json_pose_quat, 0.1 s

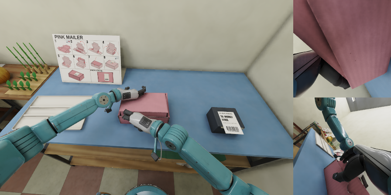R 420 72 89, 44 45 -78, 36 70 61, 48, tips 15 15 125, 21 78 125, 4 79 126. L 635 64 82, 90 -16 -40, 15 99 -6, 71, tips 15 -3 124, 21 -89 125, 4 -90 125. Base. Head 0 50. Camera 154 0 574, 64 0 -76, 0 -100 0
{"right": {"position": [0.420, 0.072, 0.089], "rotation": [0.163, 0.252, 0.909, 0.291], "gripper": 0.048, "thumb": [0.015, 0.015, 0.125], "index": [0.021, 0.078, 0.125], "middle": [0.004, 0.079, 0.126]}, "left": {"position": [0.635, 0.064, 0.082], "rotation": [0.543, 0.048, 0.835, -0.067], "gripper": 0.071, "thumb": [0.015, -0.003, 0.124], "index": [0.021, -0.089, 0.125], "middle": [0.004, -0.090, 0.125]}, "base": [0.000, 0.000, 0.000], "head": [0.000, 0.871]}

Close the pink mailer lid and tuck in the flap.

{"right": {"position": [0.405, 0.058, 0.096], "rotation": [0.164, 0.256, 0.908, 0.290], "gripper": 0.038, "thumb": [0.015, 0.019, 0.124], "index": [0.021, 0.076, 0.124], "middle": [0.004, 0.077, 0.125]}, "left": {"position": [0.636, 0.062, 0.096], "rotation": [0.499, 0.045, 0.863, -0.069], "gripper": 0.072, "thumb": [0.016, -0.004, 0.123], "index": [0.023, -0.091, 0.125]}, "head": [0.002, 0.870]}
